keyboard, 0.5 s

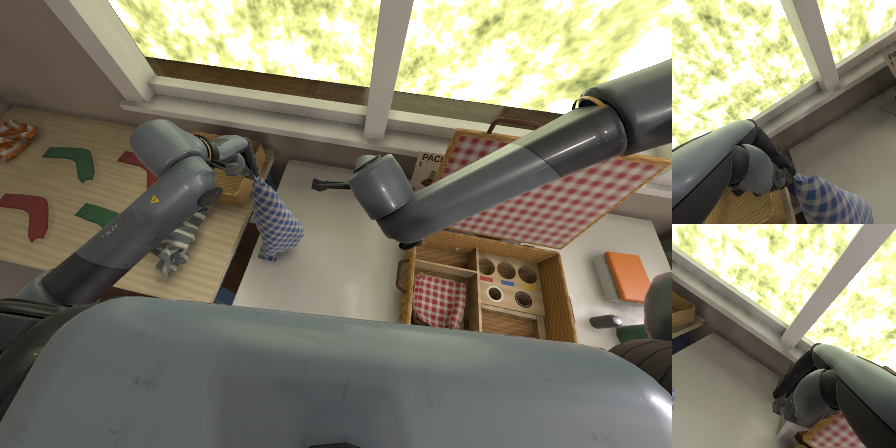R 55 475 328, -7 100 7, 22 -5 97, 0, tips 17 41 123, 24 54 124, 6 51 124, -13 41 63. L -202 472 376, 11 99 3, -16 4 -99, 0, tips 16 -45 123, 24 -52 125, 6 -45 122, -14 -43 56. Base. Head 6 63. Camera 1600, 0 89 46, 100 0 0

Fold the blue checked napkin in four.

-
